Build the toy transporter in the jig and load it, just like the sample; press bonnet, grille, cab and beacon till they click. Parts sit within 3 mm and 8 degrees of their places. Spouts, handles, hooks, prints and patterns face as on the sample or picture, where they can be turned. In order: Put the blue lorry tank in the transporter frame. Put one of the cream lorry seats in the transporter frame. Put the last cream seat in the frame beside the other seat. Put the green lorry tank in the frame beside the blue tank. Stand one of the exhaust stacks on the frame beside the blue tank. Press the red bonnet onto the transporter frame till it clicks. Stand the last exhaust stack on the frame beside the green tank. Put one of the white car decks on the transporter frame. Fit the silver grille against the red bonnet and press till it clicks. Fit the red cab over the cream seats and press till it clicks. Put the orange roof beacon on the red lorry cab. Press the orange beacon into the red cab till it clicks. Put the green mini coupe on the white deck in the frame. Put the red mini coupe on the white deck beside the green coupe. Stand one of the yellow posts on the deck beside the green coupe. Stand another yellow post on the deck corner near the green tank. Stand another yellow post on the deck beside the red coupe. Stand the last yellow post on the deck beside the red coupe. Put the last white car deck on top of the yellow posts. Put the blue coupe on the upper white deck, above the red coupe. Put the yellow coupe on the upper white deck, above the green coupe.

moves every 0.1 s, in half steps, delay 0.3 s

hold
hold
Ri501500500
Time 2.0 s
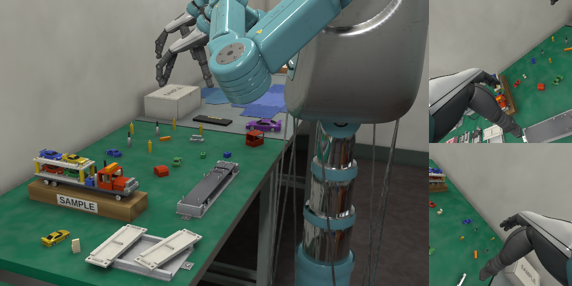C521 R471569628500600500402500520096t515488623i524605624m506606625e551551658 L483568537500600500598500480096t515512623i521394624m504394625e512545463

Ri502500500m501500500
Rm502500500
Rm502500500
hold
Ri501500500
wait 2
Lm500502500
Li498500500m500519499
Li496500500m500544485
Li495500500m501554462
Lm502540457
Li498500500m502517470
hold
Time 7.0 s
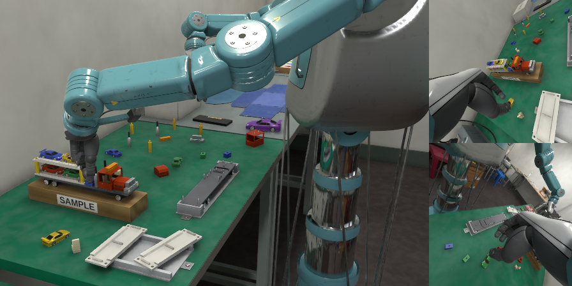C521 R492595601500600500515500401027t515526624i524568625m506567625e549545656 L436601472500600500551500414003t516467623i516442624m506457574e514536449

R512512504500474500500
R507506503
hold
R500500500
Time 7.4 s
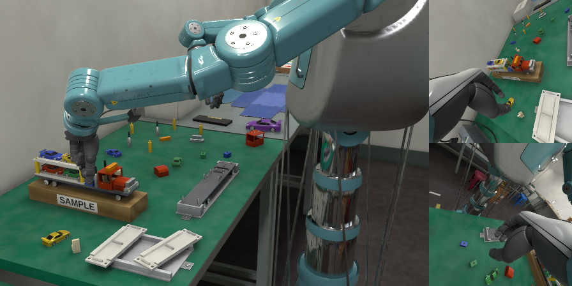C521 R499601603500600499550499413027t515526624i524568625m506567625e546547653 L436601472500600500551500414009t515470624i515437625m506456574e514536449

hold
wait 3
R500498500e498506501 Le502506492
Re498510504 Le503512486
Re497514507 L500498500e502516484
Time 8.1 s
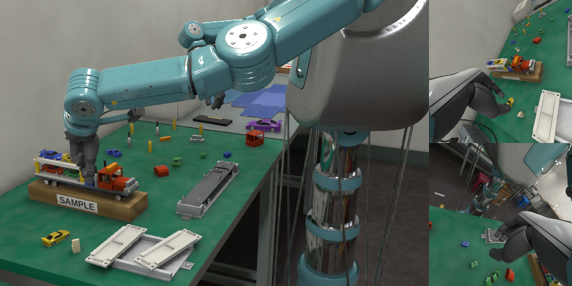C521 R499601603500600500552500415027t515526624i524568625m506567625e546547653 L436601472500600500551500414009t515471624i515436625m506456574e514536449

Re497514507 Le502516484
Re497518507 Le503518483
Re496520508 Le502522482
Re494522509 Le502524482
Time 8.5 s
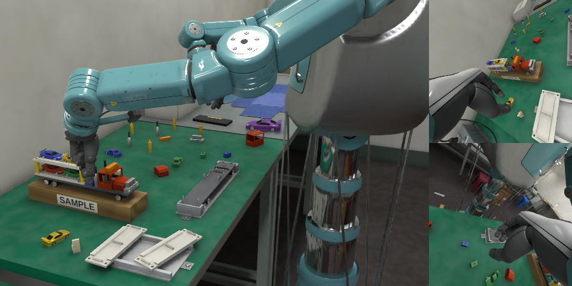C521 R499601603500600500552500415027t515526624i524568625m506567625e546549654 L436601472500600500551500414009t515471624i515436625m506456574e514538447

R500498500e494524509 Le501526480
Re494526509 L498498501e501526480
Re491528508 Le500528478
Re489530509 L500498500e498530479
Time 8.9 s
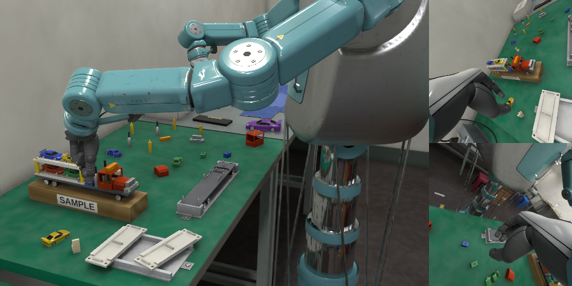C521 R499601603500600500552500415027t515526624i524568625m506567625e545554656 L436601472500600499551500414009t515471624i515436625m506456574e515544442

Re489530509 Le498530479
Re488530508 Le498530482
Re488530508 Le496530483
Re488530508 Le496530483
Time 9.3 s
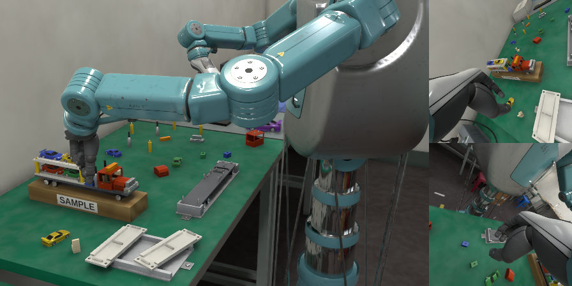C521 R499601603500600500552500415027t515526624i524568625m506567625e543560658 L435601472500600500551500414009t515471624i515436625m506456574e515550437

Re487532506 Le494530484
Re486532504 Le496530486
Re484530506 Le494528487
Re484528506 Le494528487
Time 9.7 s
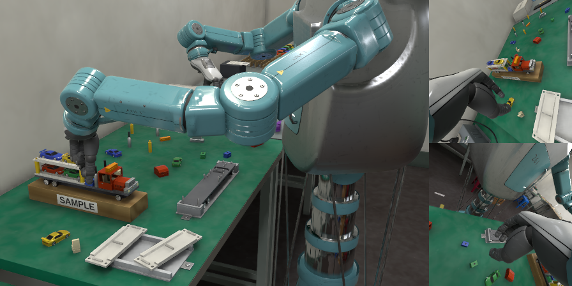C521 R499601603500600500552500415027t515526624i524568625m506567625e542565659 L436600472500600500551500414009t515471624i515436625m506456574e514554435

Re484530506 Le492530488
Re483530504 Le492530488
R500500500500498500500e482530505 Le491530489
Re482530505 L500500500e492528491
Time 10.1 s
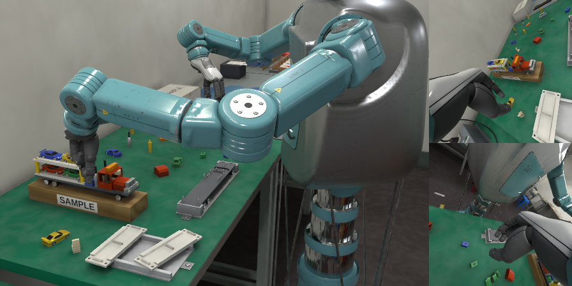C521 R499601603500600500552500414027t515526624i524568625m506567625e539571661 L436600472500600499551500414009t515471624i515436625m506456574e513561432

Re485526503 Le493524493
R500502500e487522502 Le494520494
Re489518502 L500500500e494518494
Re489516502 L500504500e495516496
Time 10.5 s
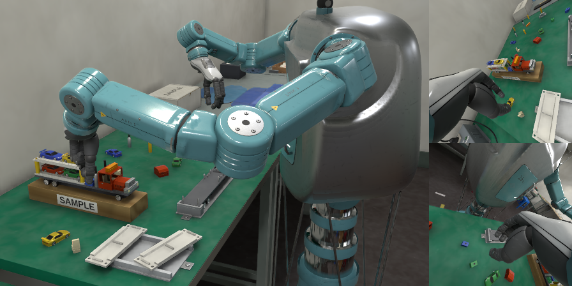C521 R499601603500600500552500415027t515526624i524568625m506567625e535578662 L436601472500600500551500414009t515471624i515436625m506456574e512567430

Re491512501 Le495512496
R500502500
Re496508501 L500502500e497508499
hold
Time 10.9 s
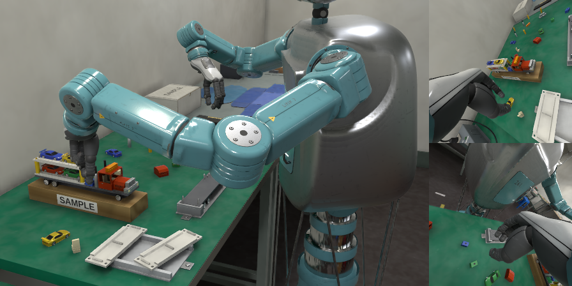C521 R499601603500600500552500415027t515526624i524568625m506567625e533582662 L436601472500600500551500414009t515471624i515436625m506456574e510571429

R500502500
hold
hold
hold
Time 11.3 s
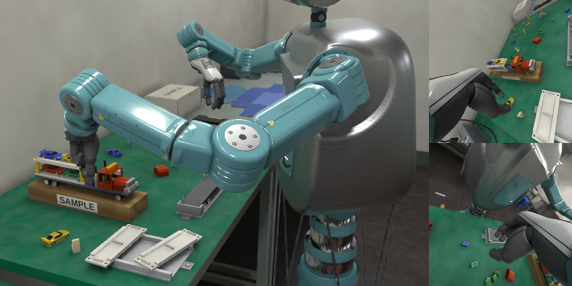C521 R499601603500600500552500415027t515526624i524568625m506567625e532583663 L435601472500600500551500414009t515471624i515436625m506456574e510572428

hold
R504524499502496499500e508498504 L493528497
R512548499502490499500e516498509 L485558496
R519568499500480500500e519508507 L473586492500502500500
R526578499500472500500 L463596488
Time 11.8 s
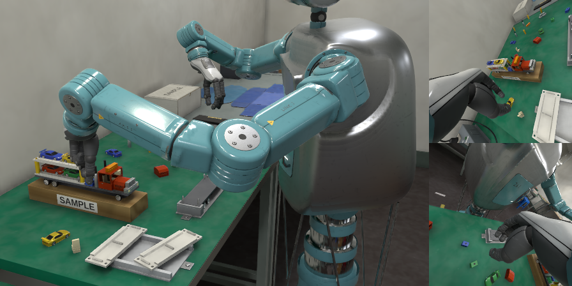C521 R499601603500600500552500415027t515526624i524568625m506567625e532583663 L435601472500600500551500414009t515471624i515436625m506456574e510572428

R535586498500464500500 L463598488500502500500
R539586498500462500500 L469588490501502502500
R533580499500468500500 L481566493
R524568500500476500500 L491542497
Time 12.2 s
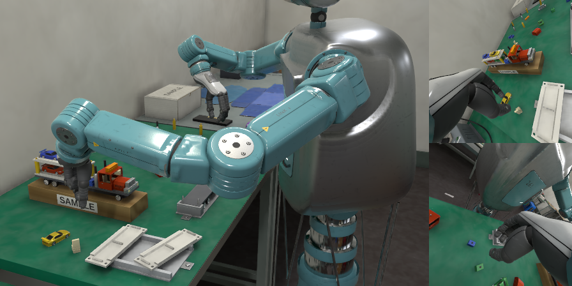C521 R503614603500600500563500422027t515526624i524568625m506567625e535585664 L430616470500600500551500414009t515470624i515436625m506456574e508578432

R514548500500486500500 L497520499
R506530498
R500514500
R500506500500500500500
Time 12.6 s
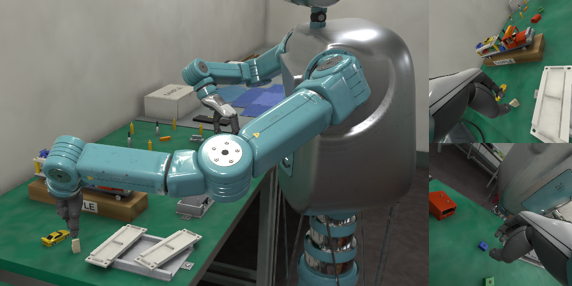C521 R510630603500600500579500439027t515526624i524568625m506567625e539591662 L426631469500600501550501413009t515470624i515436625m506456574e505582438

hold
hold
hold
R502504506500504500500
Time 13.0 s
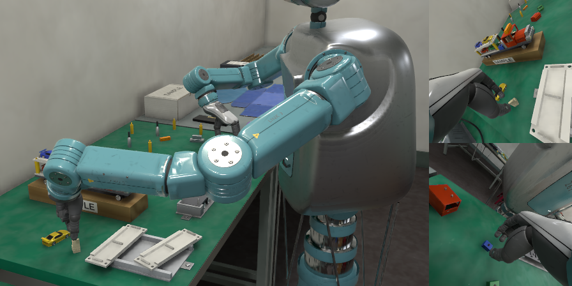C521 R511634603500600500581500441027t515526624i524568625m506567625e539592661 L426631469500600500550501413009t515470624i515436625m506456574e505583438

R504510509500508500500
R504522509500508500500
R503530505
R502528503500502500500
R500520500t500503500i500497500m500497500
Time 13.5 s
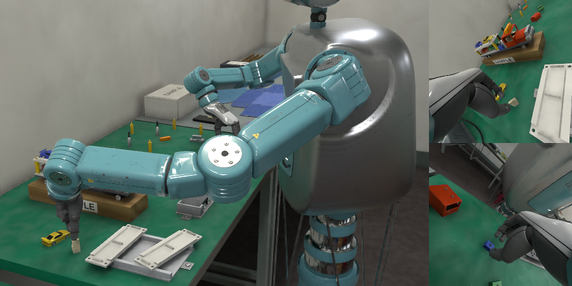C521 R511635604500600500579500439027t515526624i524568625m506567625e541592662 L426631469500600500550501413009t515470624i515436625m506456574e505583438

R500512500t500505500i500495500m500495500
R500506500i500495500m500495500
Rt500504500i500494500m500495500
Rt500504500i500495500m500495500
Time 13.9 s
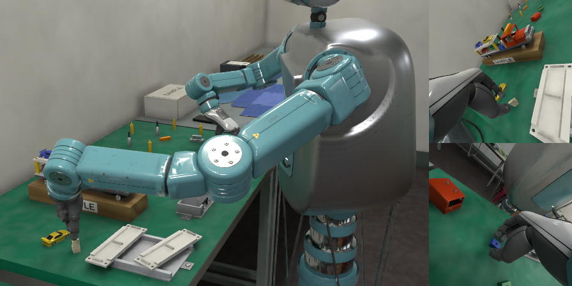C521 R512641604500600500578500437024t515527624i524567625m506566625e543593662 L426631469500600500550501413009t515470624i515436625m506456574e505583438

Rt500504500i500494500m500495500
Rt500499500i500494500m500494500
Rt500503499i499498499m500498499
Rt501510497i499497498m500497498
